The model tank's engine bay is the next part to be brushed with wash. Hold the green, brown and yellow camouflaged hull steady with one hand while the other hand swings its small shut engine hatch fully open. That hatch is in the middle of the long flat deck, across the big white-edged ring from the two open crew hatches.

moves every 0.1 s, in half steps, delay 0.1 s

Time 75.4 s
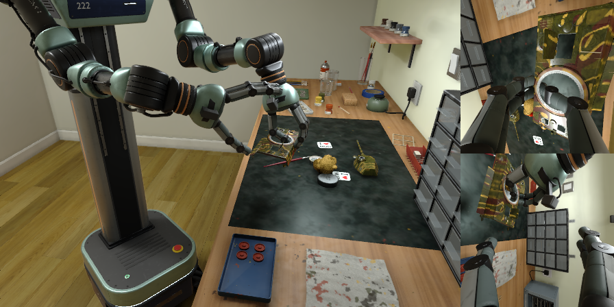C526 R514562412590537523538408498126t500425645i512574647m488574647e403541453 L539587440532592479414538535000t500508644i512491646m488491646e472543514

L554486592
L555488595499502497500
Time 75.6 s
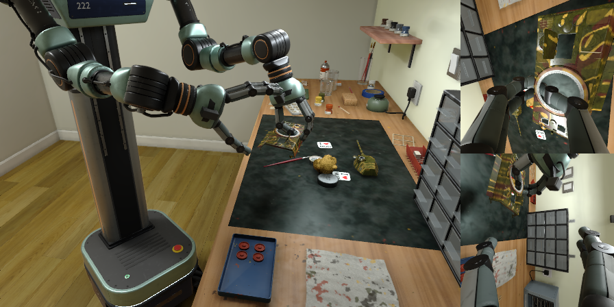C526 R514562412590537523538408498126t500425645i512574647m488574647e403541453 L545586449533592478415539536000t500508644i512491646m488491646e475546521

L558492598
L558496598499502497500
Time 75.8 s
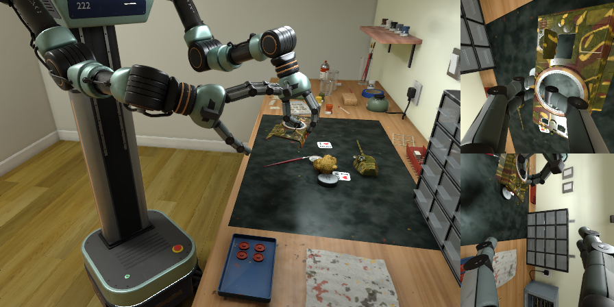C526 R514562412590537523538408498126t500425645i512574647m488574647e403541453 L551585459534591477416540536000t500508644i512491646m488491646e479549529

L559500601
L556508598498502499500
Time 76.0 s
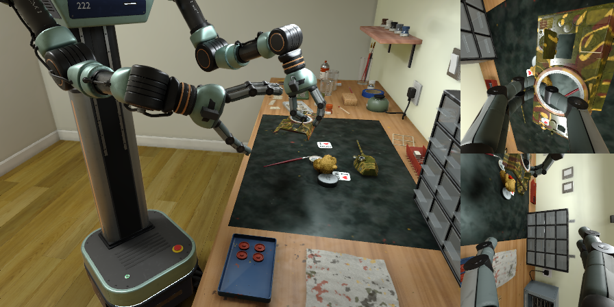C526 R514562412590537523538408498126t500425645i512574647m488574647e403541453 L558585470534591477416541537000t500508644i512491646m488491646e484550538

L555514595498502499500
L555522595499502497500
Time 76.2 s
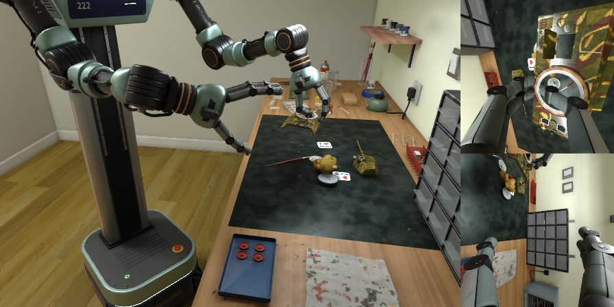C526 R514562412590537523538408498126t500425645i512574647m488574647e403541453 L564586480534591476417541537000t500508644i512491646m488491646e489550548

L554532592499502497500
L552540592499502497500
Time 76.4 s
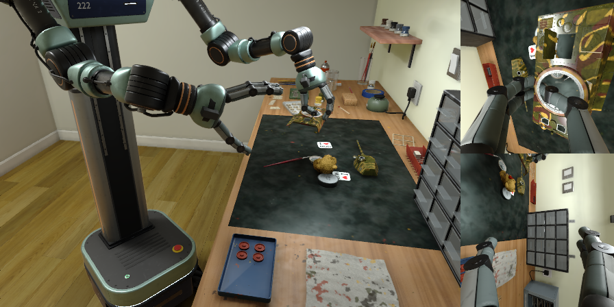C526 R514562412590537523538408498126t500425645i512574647m488574647e403541453 L570589489535590475417542537000t500508644i512491646m488491646e493548557

L551548589499502497500
L547556583499502497500
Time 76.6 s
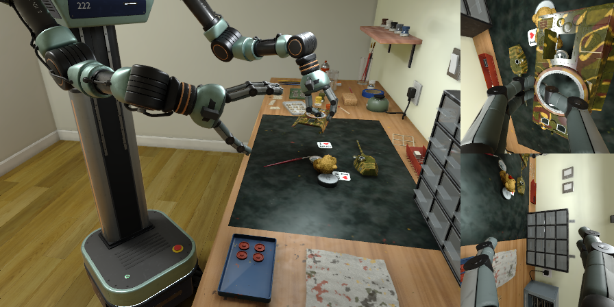C526 R514562412590537523538408498126t500425645i512574647m488574647e403541453 L576594499535590474418543538000t500508644i512491646m488491646e496546566

L543562577499502497500
L539564571
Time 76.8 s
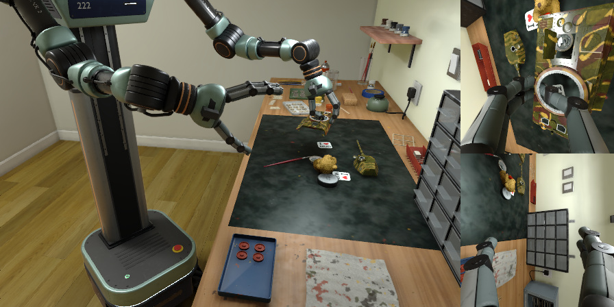C526 R514562412590537523538408498126t500425645i512574647m488574647e403541453 L581600508536590474418543538000t500508644i512491646m488491646e497544571

L533564560499500497500
L526560550
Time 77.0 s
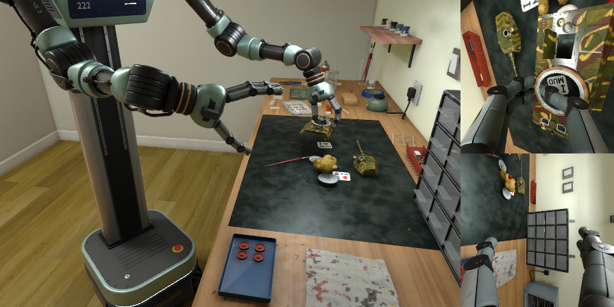C526 R514562412590537523538408498126t500425645i512574647m488574647e403541453 L585607515536589473419544538000t500508644i512491646m488491646e498543574

L521552542
L518546534
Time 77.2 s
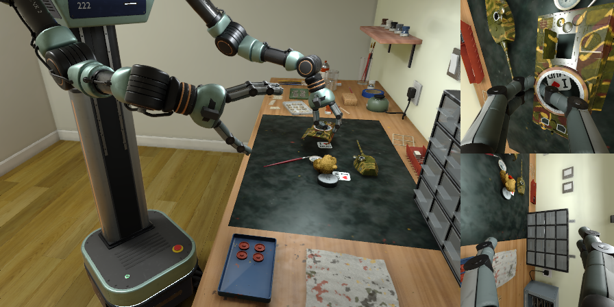C526 R514562412590537523538408498126t500425645i512574647m488574647e403541453 L588614520536589473419544538000t500508644i512491646m488491646e499542573

L510538522
L503532512
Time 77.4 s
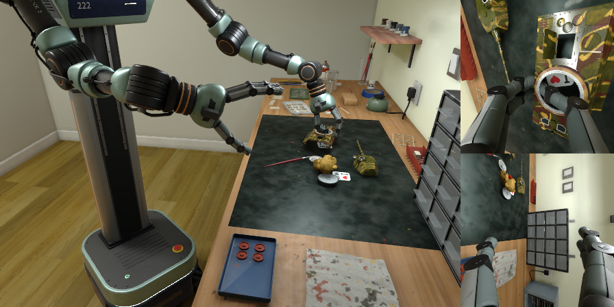C526 R514562412590537523538408498126t500425645i512574647m488574647e403541453 L591619523536589473419545538000t500508644i512491646m488491646e500542571

L500524506
L497514501
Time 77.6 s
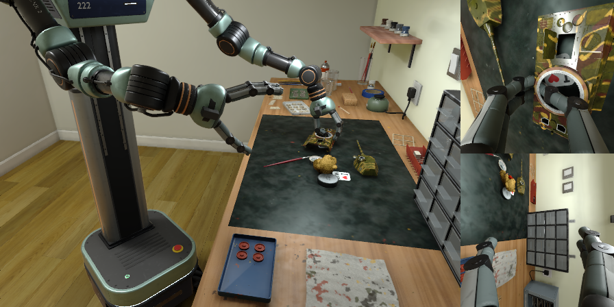C526 R514562412590537523538408498126t500425645i512574647m488574647e403541453 L591623524536589473419545538000t500508644i512491646m488491646e501541569

hold
hold
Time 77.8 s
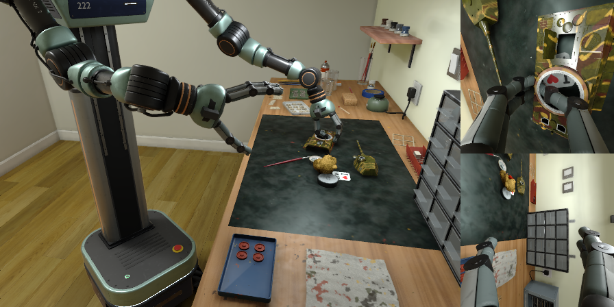C526 R514562412590537523538408498126t500425645i512574647m488574647e403541453 L591624524537589473419545538000t500508644i512491646m488491646e501541568

L496498500
hold
hold
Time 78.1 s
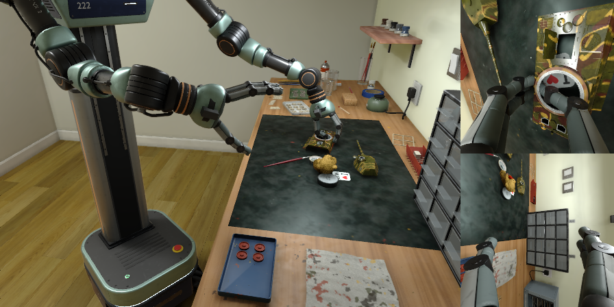C526 R514562412590537523538408498126t500425645i512574647m488574647e403541453 L591624524537589473419545538000t500508644i512491646m488491646e501541568

hold
L496496500t500494497i500506498m500506498
L495494502t500501500i500501500m500501500
L495492502t500501500i500498500m500498500
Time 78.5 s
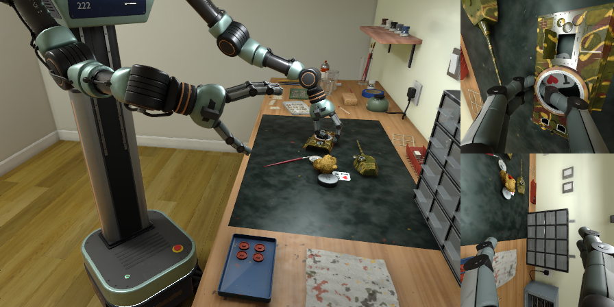C526 R514562412590537523538408498126t500425645i512574647m488574647e403541453 L591624524537589473419545538000t500508644i512491646m488491646e501542568

L495490502t500502500i500497500m500497500
L495490502t500503500i500496500m500496500
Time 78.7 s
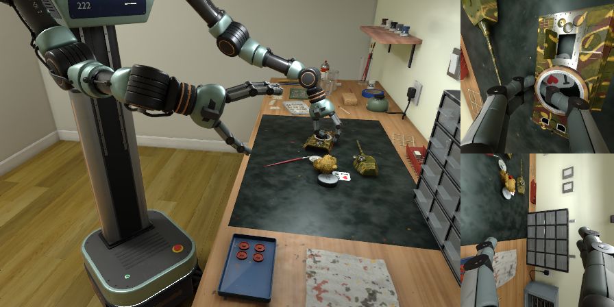C526 R514562412590537523538408498126t500425645i512574647m488574647e403541453 L591624524536589473419545538003t500510645i512490647m488490647e501542568

L495490502t500506500i500495500m500495500
Lt500506500
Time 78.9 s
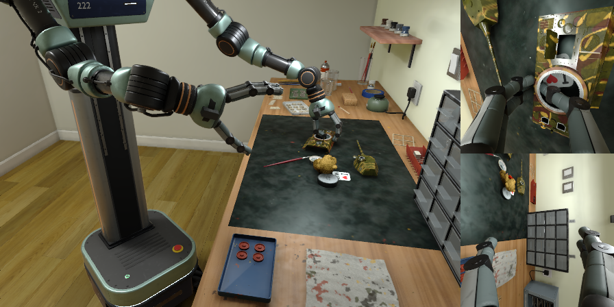C526 R514562412590537523538408498126t500425645i512574647m488574647e403541453 L590623524536589473419545538006t500511645i512488646m488488646e500542569

L497494501t500505501i500497500m500497500
Li500498500m500498500
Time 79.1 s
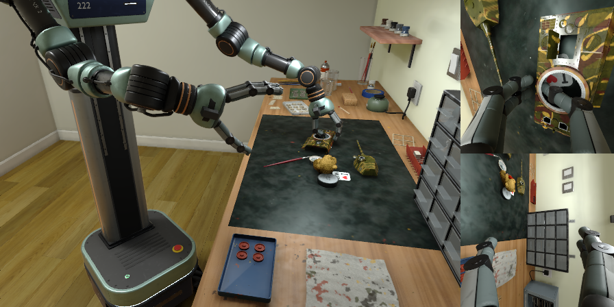C526 R514562412590537523538408498126t500425645i512574647m488574647e403541453 L590622524537589473419545538013t500515645i512485646m488485646e500542570

hold
hold
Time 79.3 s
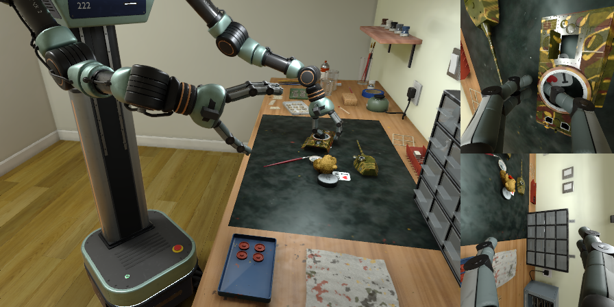C526 R514562412590537523538408498126t500425645i512574647m488574647e403541453 L590622524536589473419545538017t500518645i512484646m488484646e500542570

hold
hold
L496496500
Lt500501500
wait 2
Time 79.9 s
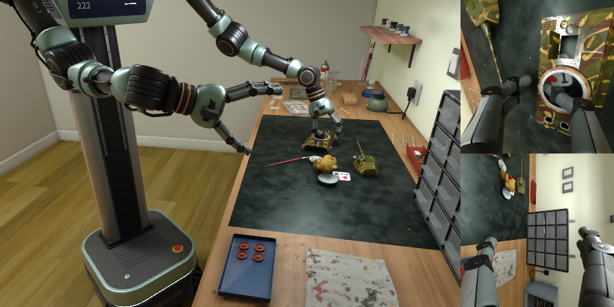C526 R514562412590537523538408498126t500425645i512574647m488574647e403541453 L590622524537589473419545538018t500518645i512483646m488483646e500542570

L494488500t500508500i500491500m500492500
L490480502t500516500i500483500m500483500
L488468503t500523500i500476500m500476500
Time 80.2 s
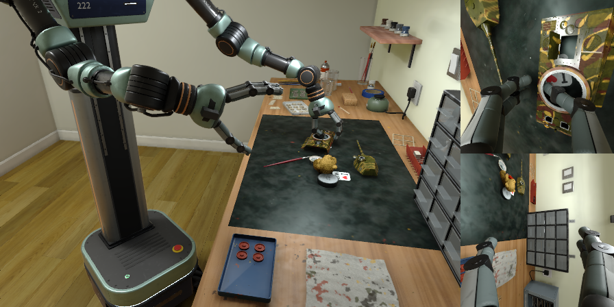C526 R514562412590537523538408498126t500425645i512574647m488574647e403541453 L590622524537589473419545538021t500520646i512482647m488482647e500542571

L488458503t500519500i500481500m500480500
L488446503m500488500
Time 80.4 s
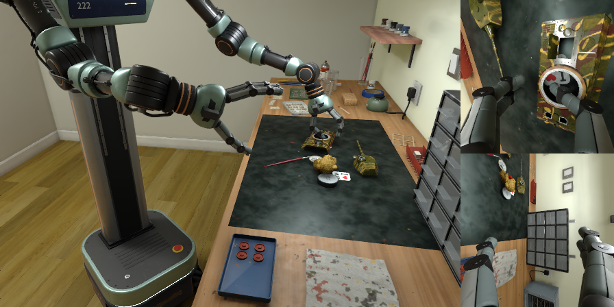C526 R514562412590537523538408498126t500425645i512574647m488574647e403541453 L589619525537589473419545538046t500532646i512469647m488469647e499542574

L486438503
L481432494
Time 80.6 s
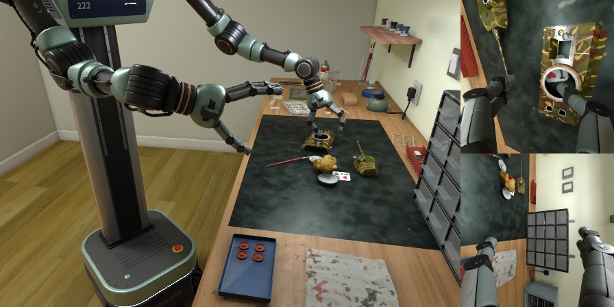C526 R514562412590537523538408498126t500425645i512574647m488574647e403541453 L588614525537589473419545538066t500542646i512459647m488459647e499541578

L477432488
L476440485
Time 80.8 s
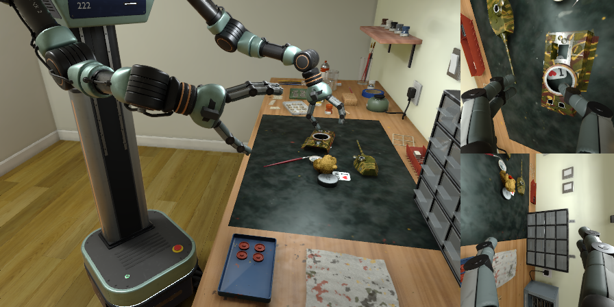C526 R514562412590537523538408498126t500425645i512574647m488574647e403541453 L586607524537589473419545538069t500544646i512458647m488458647e499539583

L476448485
L479460489
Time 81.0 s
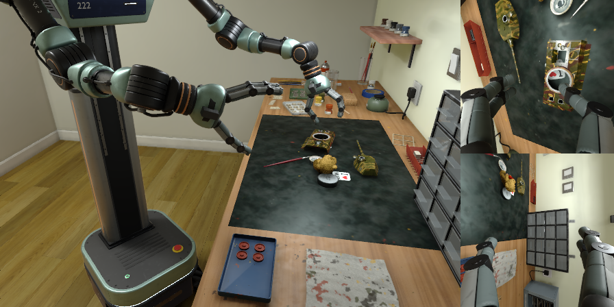C526 R514562412590537523538408498126t500425645i512574647m488574647e403541453 L584600523537589473419545538069t500544646i512458647m488457647e499538586

L482468490
L489482495
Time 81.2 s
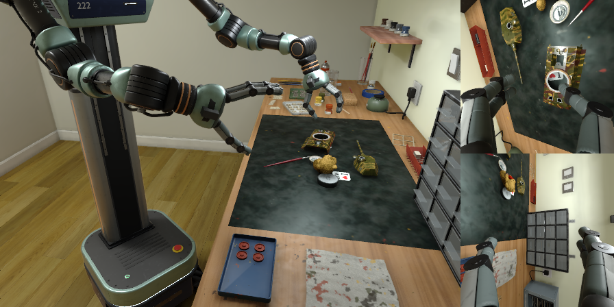C526 R514562412590537523538408498126t500425645i512574647m488574647e403541453 L582596522537589473419545538069t500544646i512458647m488457647e499537588

L494492500
hold
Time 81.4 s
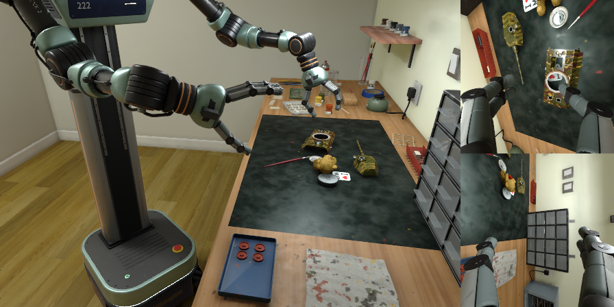C526 R514562412590537523538408498126t500425645i512574647m488574647e403541453 L581594521537589473419545538069t500544646i512458647m488457647e499536589

hold
hold
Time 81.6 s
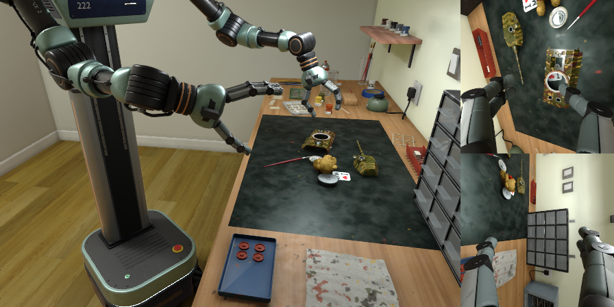C526 R514562412590537523538408498126t500425645i512574647m488574647e403541453 L580594521537589473419545538069t500544646i512458647m488457647e499536589

hold
hold
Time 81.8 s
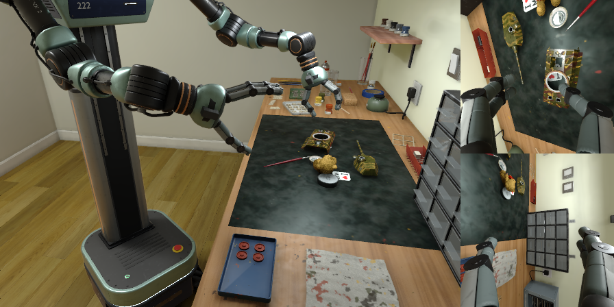C526 R514562412590537523538408498126t500425645i512574647m488574647e403541453 L580594521536589473419545538069t500544646i512458647m488457647e499536589

hold
hold
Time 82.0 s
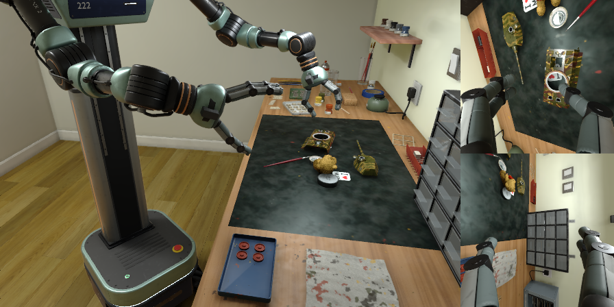C526 R514562412590537523538408498126t500425645i512574647m488574647e403541453 L580594521536589473419545538069t500544646i512458647m488457647e499536589

hold
hold
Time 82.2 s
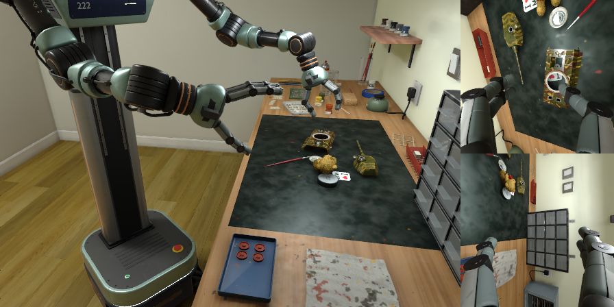C526 R514562412590537523538408498126t500425645i512574647m488574647e403541453 L580594521536589473419545538069t500544646i512458647m488457647e499536589

done
